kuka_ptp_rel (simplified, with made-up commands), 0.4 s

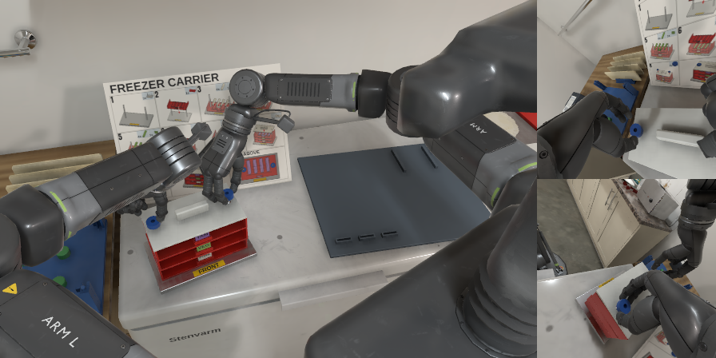R joints 89 16 -98 58 129 -70 -75, 525 -19 146, 0 0 -100, -31 95 0, 19, tips 15 29 124, 24 63 126, 5 64 125, -10 43 56, -22 42 51. L joints 102 29 -110 97 61 -80 103, 543 140 168, 0 0 -100, -88 -47 0, 32, tips 15 -23 124, 23 -70 126, 6 -70 126, -10 -40 66, -22 -39 60. Torso joints 357. Base. Camera -43 246 782, 61 -39 -69, -54 -84 0

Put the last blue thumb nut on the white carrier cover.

R: PTP_REL {A1 -0.23, A2 0.12, A3 0.01, A4 0.05, A5 -0.12, A6 0.11, A7 -0.14}
R: GRIP(4.2)
L: GRIP(32.1)
